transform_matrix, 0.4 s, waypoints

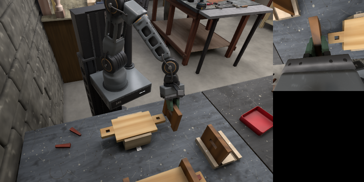R 463 86 145, 45 -12 -89, -26 -97 0, 18. Base. Camera 779 -344 715, -59 42 -69, 55 83 3
matrix: 0.856 -0.261 0.447 0.463 -0.230 -0.965 -0.122 0.086 0.463 0.002 -0.886 0.145; gripper: 0.018
base: 0.000 0.000 0.000

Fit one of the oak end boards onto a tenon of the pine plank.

matrix: 0.856 -0.261 0.446 0.456 -0.231 -0.965 -0.122 0.074 0.463 0.001 -0.887 0.113; gripper: 0.000
